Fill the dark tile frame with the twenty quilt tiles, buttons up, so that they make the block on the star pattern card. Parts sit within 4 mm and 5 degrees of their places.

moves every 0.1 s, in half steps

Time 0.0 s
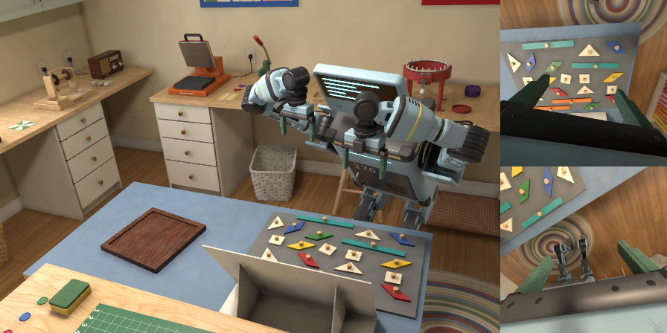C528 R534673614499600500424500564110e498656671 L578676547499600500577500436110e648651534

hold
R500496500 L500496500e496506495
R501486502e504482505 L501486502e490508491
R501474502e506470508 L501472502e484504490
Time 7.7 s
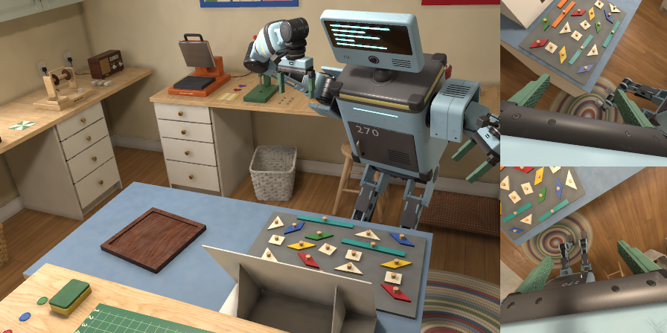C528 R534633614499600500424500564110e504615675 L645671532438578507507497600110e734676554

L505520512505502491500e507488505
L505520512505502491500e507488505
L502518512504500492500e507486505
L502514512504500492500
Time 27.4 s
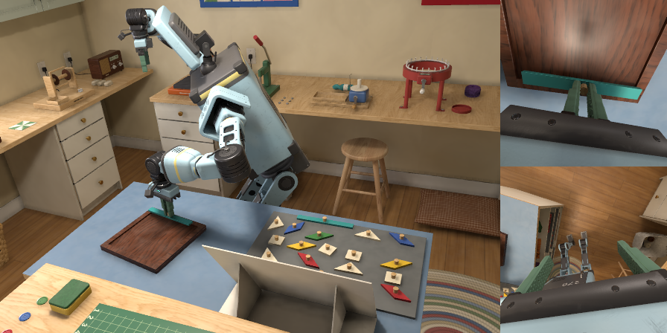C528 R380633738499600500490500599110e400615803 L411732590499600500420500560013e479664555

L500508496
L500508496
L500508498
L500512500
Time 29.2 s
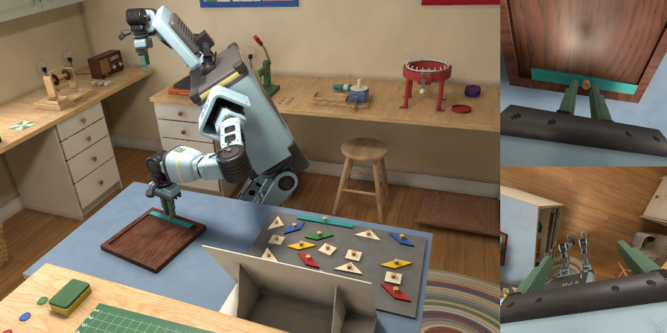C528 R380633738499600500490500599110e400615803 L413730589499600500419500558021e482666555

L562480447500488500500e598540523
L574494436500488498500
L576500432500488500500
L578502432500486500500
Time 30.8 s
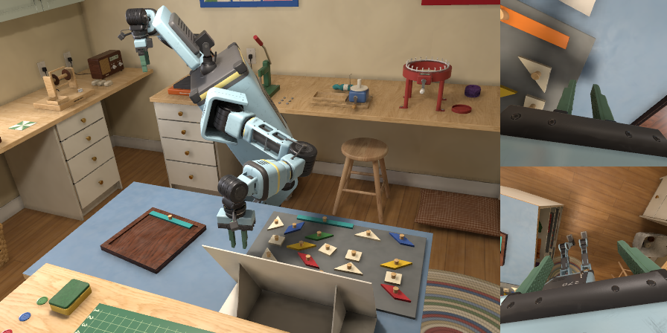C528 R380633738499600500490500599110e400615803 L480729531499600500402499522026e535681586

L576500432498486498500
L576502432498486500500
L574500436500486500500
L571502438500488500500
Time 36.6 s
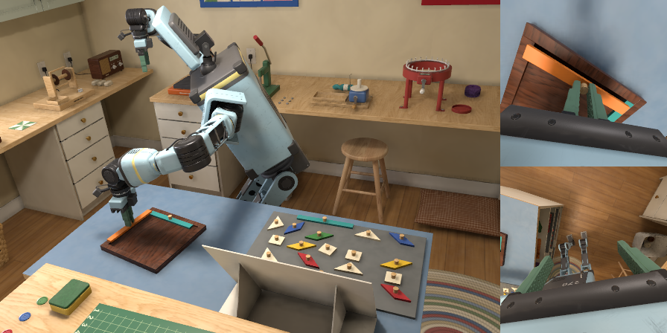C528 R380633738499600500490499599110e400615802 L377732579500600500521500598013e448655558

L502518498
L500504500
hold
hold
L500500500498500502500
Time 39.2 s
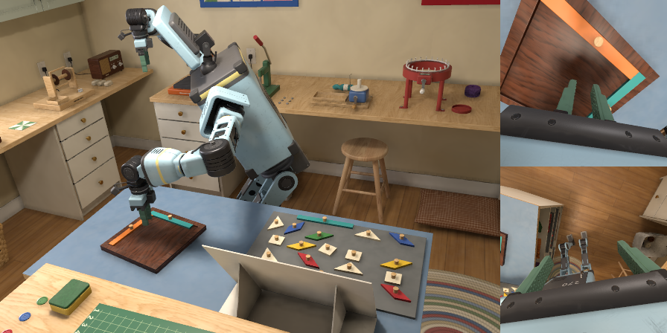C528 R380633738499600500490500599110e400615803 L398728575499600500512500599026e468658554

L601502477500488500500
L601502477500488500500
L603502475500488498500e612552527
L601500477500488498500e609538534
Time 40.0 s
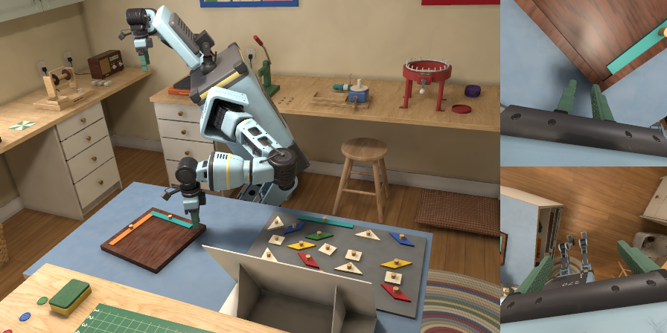C528 R380633738499600500490500599110e400615803 L440728566500600501495499600026e517678569

L604502487500488500500
L604500491500488500500
L603500493500488498500
L603502495498488498500e569490586
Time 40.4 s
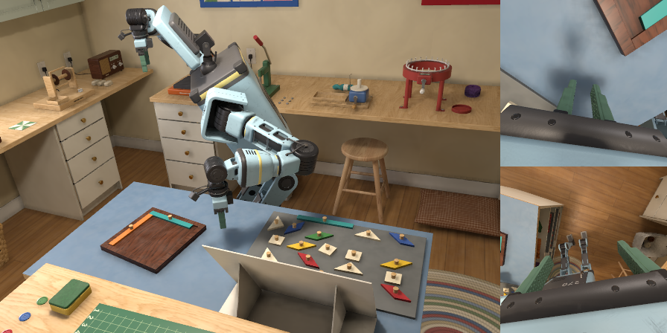C528 R380633738499600500490500599110e400615803 L466729564499600501485499599026e536681588

L603502497498488498500
L602500501500488500500
L604500506500488500500
L604500508500488500500
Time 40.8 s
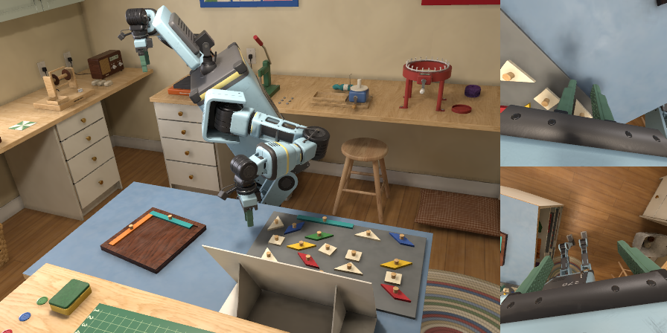C528 R380633738499600500490500599110e400615803 L489729564499600500476500597026e549678609

L604500510500488500500
L601500511500488498500
L601502513500488498500
L603502516500488500500
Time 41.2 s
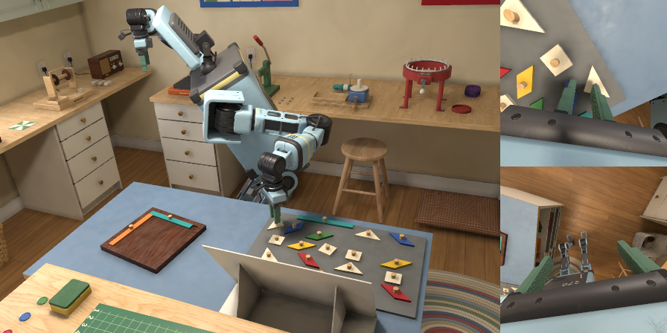C528 R380633738499600500490500599110e400615803 L512729567499600500467500594026e554675629

L605500518500488500500e503500577
L605498516500488498500e496524568
L601500515500488498500e494520556
L597502517500488500500e497498548
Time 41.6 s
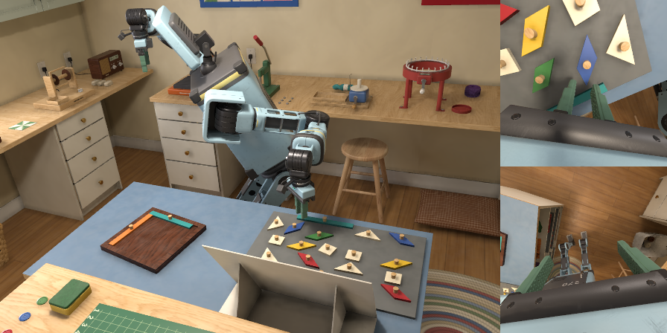C528 R380633738499600500490500599110e400615803 L535729571499600500458500591026e554677644

L595502517500490500500e498492538
L583506513500492498500
L565510509500492498500
L540516506
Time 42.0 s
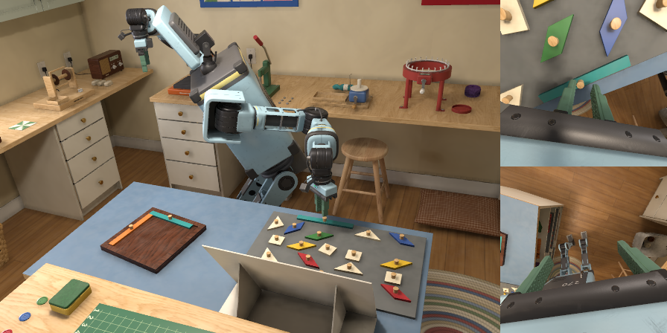C528 R380633738499600500490500599110e400615803 L550731574499600500453499588026e554676650

L518520504500498500500
L506516501
hold
hold
hold
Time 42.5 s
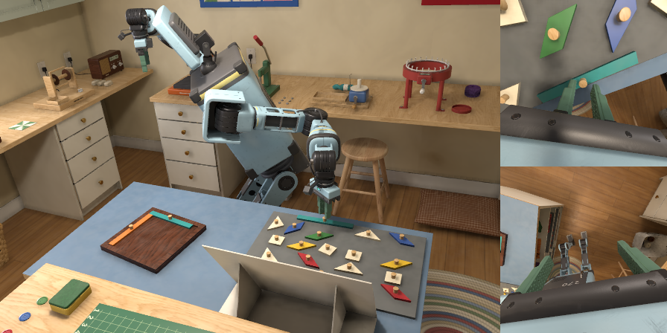C528 R380633738499600500490500599110e400615803 L553734574499600500452499588026e554677651

L498508498
L498518498
L498522498
L500520500
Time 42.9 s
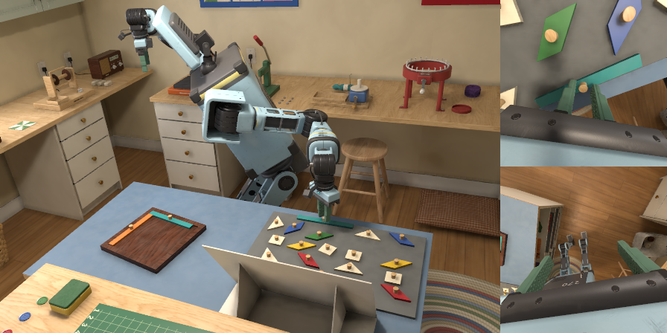C528 R380633738499600500490500599110e400615803 L552737574499600500452499588026e553678650

L500514500
L500506500
hold
L500500500500498500474
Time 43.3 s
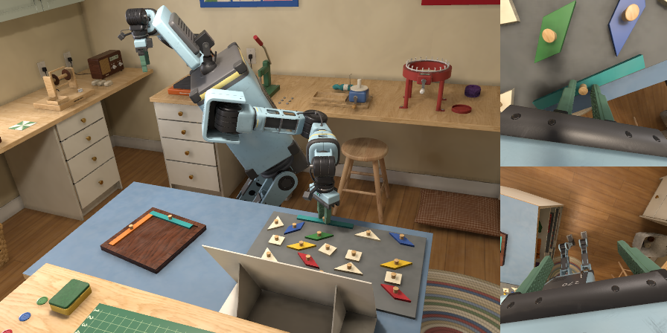C528 R380633738499600500490500599110e400615803 L552739574499600500452499588025e553679650

hold
hold
hold
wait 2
L500480500
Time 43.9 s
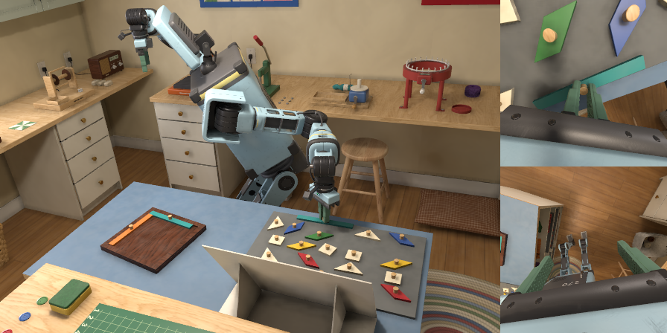C528 R380633738499600500490500599110e400615803 L552738574499600500452499587013e553679650

L496460500e504488500
L476448495500502500500
L451450492500504500500
L423466487
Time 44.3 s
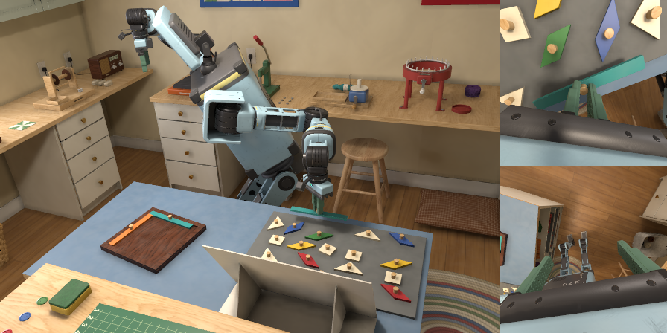C528 R380633738499600500490500599110e400615802 L545727572500600500453500588013e554675649

L403488483500502500500
L393500482500504500500e501514452
L393500482e498520443
L393498482500504502500e495518433
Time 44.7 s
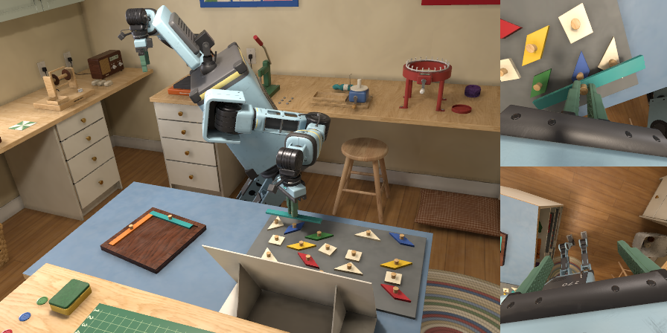C528 R380633738499600500490499599110e400615803 L522727568500600500455500589013e555677640

L393500482
L394500480500504502500
L394498480
L393498482500504500500
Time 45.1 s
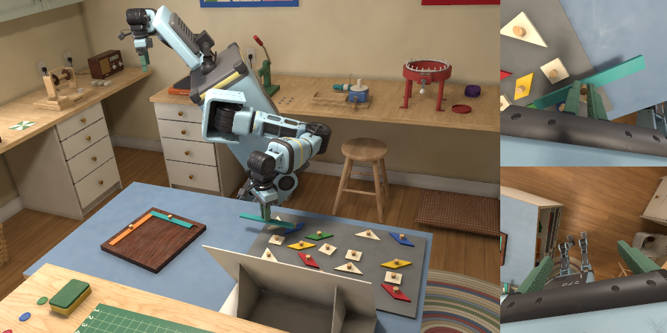C528 R380633738499600500490500599110e400615803 L498726564500600500457500590013e552680622

L395498482
L395500482500502500500
L393500482502504500500
L393498482e439514399
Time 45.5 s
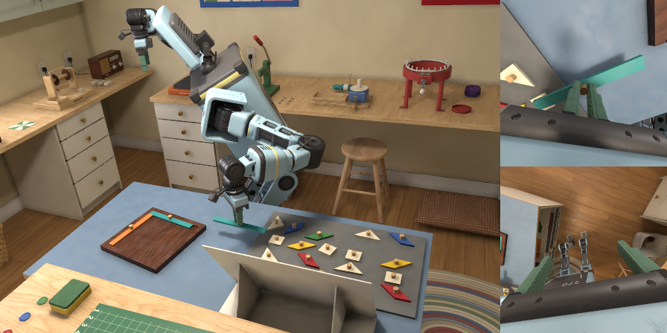C528 R380633738499600500490500599110e400615803 L474726560501600501460499592013e543682599

L393498482500504502500
L395498482
L393498482500504502500
L393498482
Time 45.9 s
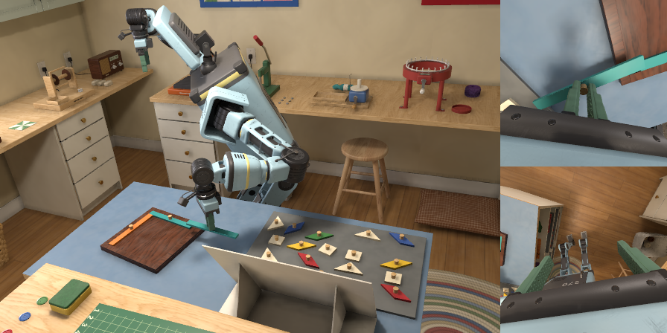C528 R380633738499600500490499599110e400615803 L451726556500600501462499593013e527682578

L394498480500504500500
L394498480
L395498482498504502500
L395498482500504502500
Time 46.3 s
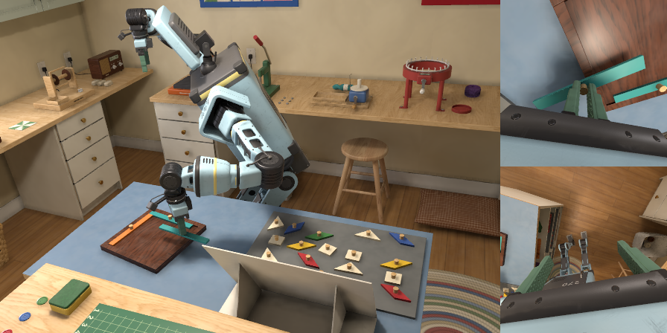C528 R380633738499600500490499599110e400615803 L427725552500600500465500594013e506677563

L395498482
L393500482500502500500
L395500482498504502500
L395498482500504502500
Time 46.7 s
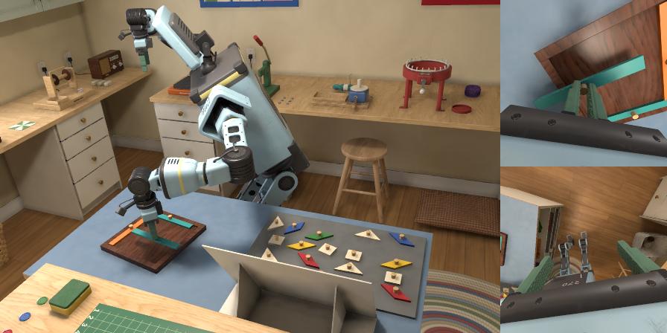C528 R380633738499600500490499599110e400615803 L404725548500600500466500594013e483666555

L403502483500504502500
L425518486
L453536491
L476540495e470498503
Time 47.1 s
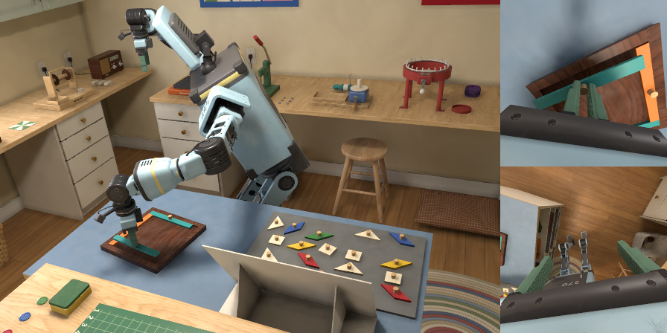C528 R380633738499600500490499599110e400615803 L389730545500600500468500595013e464656555

L494534499e488506503
L502518500e498504502
Le502500502
hold
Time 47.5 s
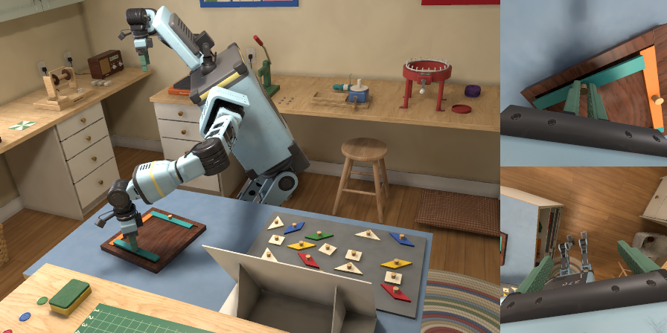C528 R380633738499600500490500599110e400615802 L389733545499600500468500595013e463657555

hold
L500502498500500498500
L498504498498500498500
L498508500498500496500
